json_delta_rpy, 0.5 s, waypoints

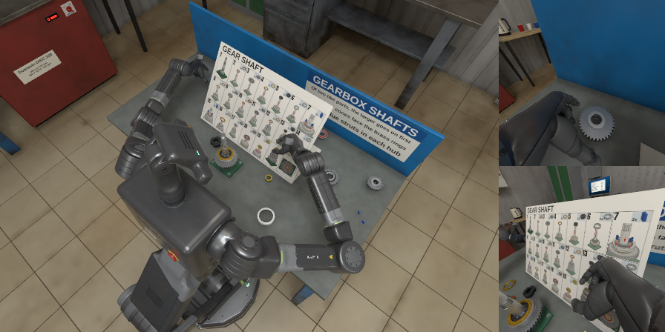R 462 -24 971, -20 69 -70, 96 27 -1, 18, tips 15 24 124, 15 70 125, 6 44 74, -10 40 66, -22 39 59. L 646 553 851, 36 -35 -87, -67 -74 2, 72, tips 15 12 123, 15 -105 124, 6 -44 74, -10 -40 66, -21 -39 60. Base. Camera -97 -366 1924, 38 33 -86, 65 -76 -1

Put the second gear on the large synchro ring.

{"right": {"position": {"x": -0.5, "y": 0.2, "z": 0.2}, "rotation": {"roll": 0.0, "pitch": -0.1, "yaw": 0.0}, "grip": 0.19, "thumb": {"thumb_x": 0.1, "thumb_y": 0.4, "thumb_z": 0.0}, "index": {"index_x": -0.2, "index_y": -0.3, "index_z": 0.0}, "middle": {"middle_x": -0.1, "middle_y": 0.0, "middle_z": -0.1}, "ring": {"ring_x": -0.1, "ring_y": 0.5, "ring_z": -0.1}, "little": {"little_x": 0.4, "little_y": 0.5, "little_z": -0.3}}, "left": {"position": {"x": 22.1, "y": -8.0, "z": -10.0}, "rotation": {"roll": 0.4, "pitch": -0.5, "yaw": 2.2}, "grip": 0.74, "thumb": {"thumb_x": -0.1, "thumb_y": 0.0, "thumb_z": 0.0}, "index": {"index_x": 0.7, "index_y": 0.1, "index_z": -0.1}, "middle": {"middle_x": 0.0, "middle_y": 0.0, "middle_z": -0.7}, "ring": {"ring_x": -0.1, "ring_y": 0.1, "ring_z": -0.1}, "little": {"little_x": 0.3, "little_y": 0.0, "little_z": 0.1}}, "base": {"forward": -0.1, "left": 0.0, "turn_left": 0.0}}
